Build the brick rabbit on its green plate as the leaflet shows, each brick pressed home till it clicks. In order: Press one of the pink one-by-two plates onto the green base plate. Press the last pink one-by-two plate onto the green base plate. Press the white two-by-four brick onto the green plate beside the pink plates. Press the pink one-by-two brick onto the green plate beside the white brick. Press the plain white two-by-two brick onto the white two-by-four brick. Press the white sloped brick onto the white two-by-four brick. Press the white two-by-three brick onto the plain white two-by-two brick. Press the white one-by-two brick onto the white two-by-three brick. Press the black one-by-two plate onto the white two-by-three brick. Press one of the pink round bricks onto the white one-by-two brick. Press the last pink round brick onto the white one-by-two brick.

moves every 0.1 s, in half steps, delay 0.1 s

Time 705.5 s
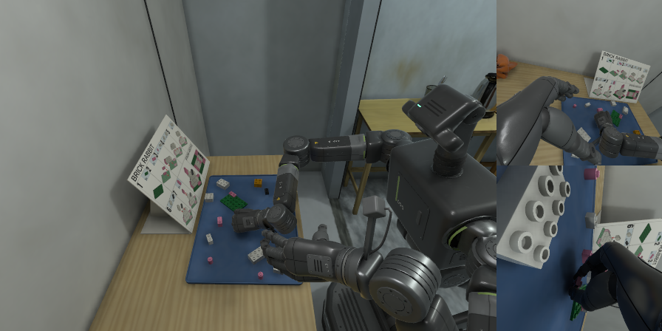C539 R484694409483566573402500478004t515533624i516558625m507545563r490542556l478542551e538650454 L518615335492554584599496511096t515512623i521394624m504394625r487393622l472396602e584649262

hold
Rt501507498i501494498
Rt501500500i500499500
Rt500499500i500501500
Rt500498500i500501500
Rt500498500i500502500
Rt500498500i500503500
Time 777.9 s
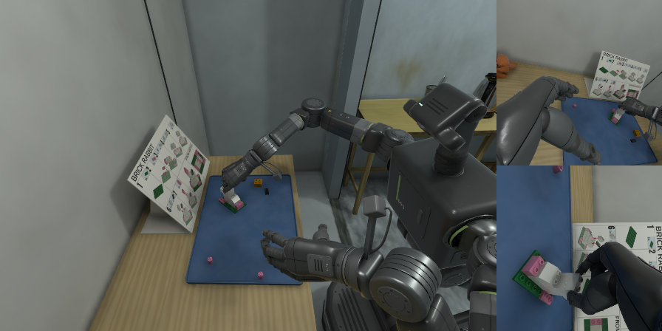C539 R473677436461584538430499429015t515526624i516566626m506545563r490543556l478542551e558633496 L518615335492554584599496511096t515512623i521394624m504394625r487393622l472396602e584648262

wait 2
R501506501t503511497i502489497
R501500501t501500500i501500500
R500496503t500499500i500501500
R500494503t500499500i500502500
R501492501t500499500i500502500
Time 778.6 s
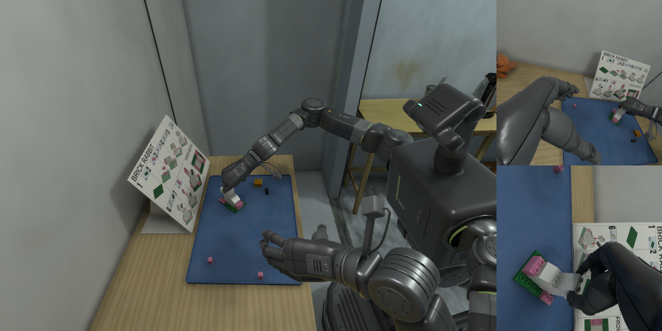C539 R473677437462584538430500429018t514524624i515569626m506545563r490543556l478542551e558633496 L518615335493554584599496511096t515512623i521394624m504394625r487393622l472396602e584648262

R503490500t500498500i500502500
R503484500t500495500i500505500m500499504r500498504l500499503
R503478500t500496500i500504500m500498507r500499503
R501472501t501498500m500498507r500498507l501498506
R500472500m500500506r500499504l500499504
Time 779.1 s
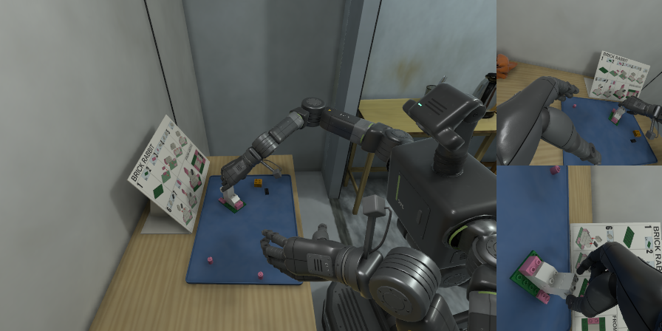C539 R473674437462584538430500429024t514520624i515573626m506543568r490542559l478541553e558632496 L518615335492554584599496511096t515512623i521394624m504394625r487393622l472396602e584648262

Rm500501504r500500504l500500503
R503494500m500501503r500500502l500500502
Rr500500502
Rm500500501
Rr500500502l501500501
Rt500499500i500502500
Rt500493501i500509501
Rt500481501i500518501r500499500
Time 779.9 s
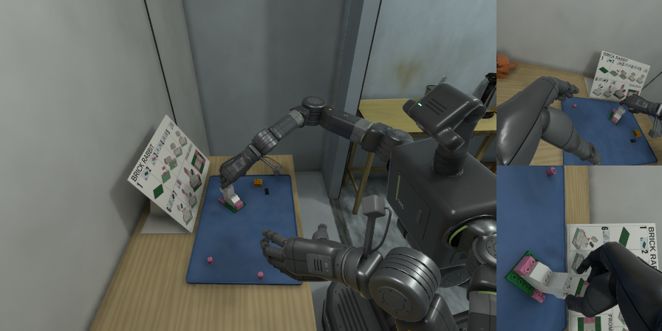C539 R473671437462584538430500429024t515520624i515574626m506543574r490541566l479540559e558631496 L518615335492554584599496511096t515512623i521394624m504394625r487393622l472396602e584648262

Rt500473499i500526498r500499500
Rt500476497i500521497
Ri500513497
hold
hold
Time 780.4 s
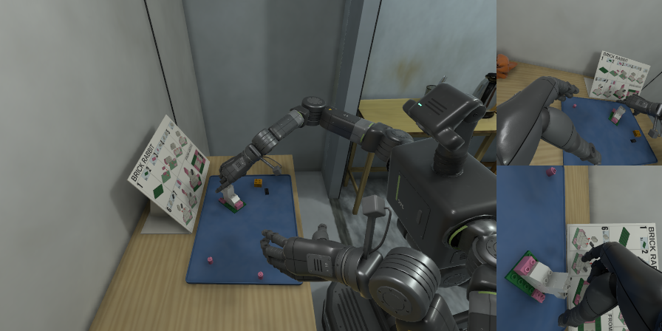C539 R473671437462584538430500429068t515490623i515604624m506543574r490540566l479540559e558631496 L518615335492554584599496511096t515512623i521394624m504394625r487393622l472396602e584648262

Rt500499500
hold
Rt500512502i500489502
R506496503499496499500t500516501i500483499
R513496504499492496500t500516496i500484495
R524496510497486494500t500512490i500487488
R533498512497480492500t501512484i501488485
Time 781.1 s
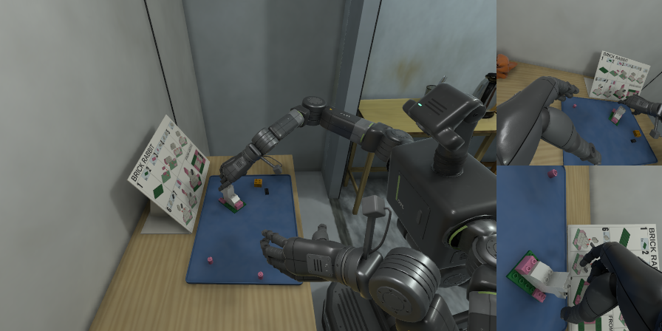C539 R474671437462585536431500427048t515503623i515588623m506543574r490540566l479540559e559631497 L518615335493554584599496511096t515512623i521394624m504394625r487393622l472396602e584648262

R537498517497476492500t501510487i501489489
R540500517496474490500t501512492i501491495
R540504517496474490500t500503499i500501501
R540512517496474490500t500499499i500498499
R540518517497474489500t500502499i500498499
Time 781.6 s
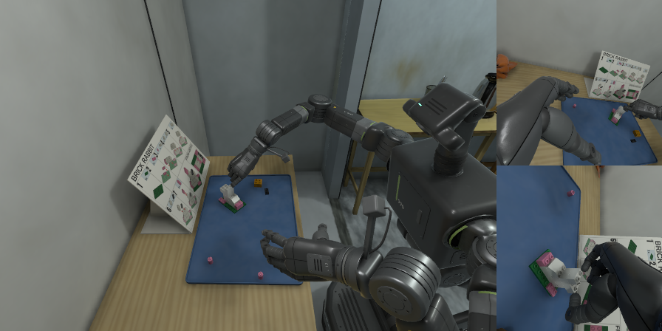C539 R483672440462589525449503414025t516519608i516575609m506543574r490540566l479540559e568633505 L518615335492554584599496511096t515512623i521394624m504394625r487393622l472396602e584648262

R540524517496474487500t500503498i501494497
R540528517496474487500t500501500i500499500
R540530517496474490500t500499500i500499500e523510517
R538530515496474490500t501504499i501496499m500500499r500500499l500500499e521510515
R540530517497472489500t501502500i500501500m500500501r500500501l500499501e520510514
